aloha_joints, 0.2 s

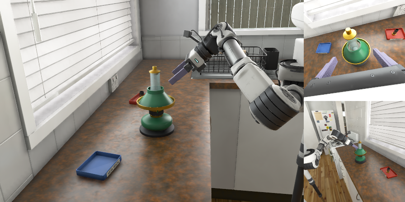R joints -69 98 52 137 102 92 112, 666 -2 221, 75 -1 -66, -1 -100 0, 110. Torso joints 581. Base. Camera 573 1006 513, 16 -92 -36, -99 -16 -4
[-1.199, 1.717, 0.900, 2.388, 1.779, 1.611, 1.962, 1.00, 0.581, 0.000, 0.000, 0.000]

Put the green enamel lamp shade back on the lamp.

done
